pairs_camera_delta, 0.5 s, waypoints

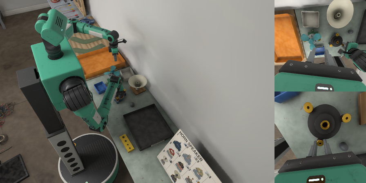R -168 53 1708, 0 66 75, 92 -29 25, 22. L -182 -273 1668, 0 66 75, 22 73 -65, 31. Base. Camera 2183, 0 -67 -75

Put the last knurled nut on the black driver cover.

R: position x=+1 y=+0 z=-1 rotation rx=-0.1 ry=-0.3 rz=-0.4 grip=+15 | L: position x=+0 y=+0 z=+0 rotation rx=+0.1 ry=+0.0 rz=+0.0 | base forward=+0 left=+0 turn_left=+0.0
